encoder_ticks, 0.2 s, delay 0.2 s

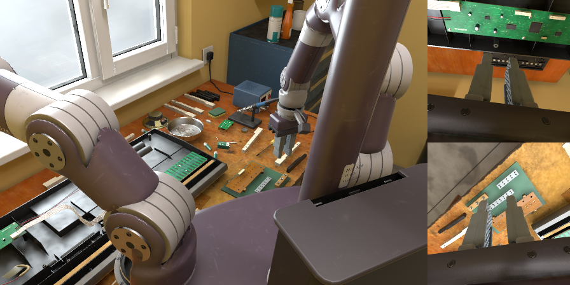R joints 14 9 36 110 0 26 -15, 359 -265 970, -1 0 -100, -1 100 0, 23. L joints 45 43 23 74 12 24 -30, 449 548 922, 26 13 -96, -43 90 1, 20. Torso joints 754. Base. Camera -290 260 1553, 74 -35 -57, -40 -91 4
2213,2150,2453,3298,2049,2342,1875,23,2559,2538,2313,2894,2189,2317,1703,20,754,0,0,2048

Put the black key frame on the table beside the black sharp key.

2213,2150,2453,3298,2047,2343,1877,23,2600,2720,2243,2701,2207,2350,1720,20,754,0,0,2048
